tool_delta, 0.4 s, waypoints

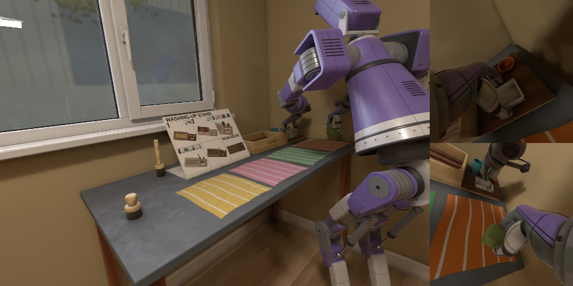R 676 237 1199, 0 100 0, -15 0 99, 39, tips 15 18 124, 23 72 125, 6 72 125, -10 43 56. L 495 283 1418, 0 100 0, 60 0 -80, 68, tips 15 -5 124, 24 -88 125, 6 -88 125, -10 -41 66. Base. Camera 329, -2 21 98, 100 8 0

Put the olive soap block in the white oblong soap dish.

R500500500500500500485t501515498i499493499m500494498r500500500 L494502443501499500499t500500500i500500500m500500500r500500499 B500500500
